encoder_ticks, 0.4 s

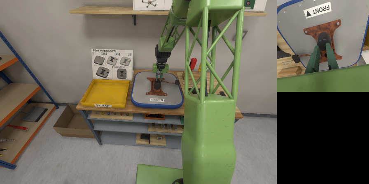R joints -10 30 113 -1 36 8, 750 122 978, 0 0 -100, -5 100 0, 20. Torso joints 609. Base. Camera 22 204 1534, 72 8 -69, 11 -99 0
1932,2393,3335,2042,2462,2134,20,609,0,0,2048

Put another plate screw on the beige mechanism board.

1867,2414,3383,2047,2394,2195,20,609,0,0,2048
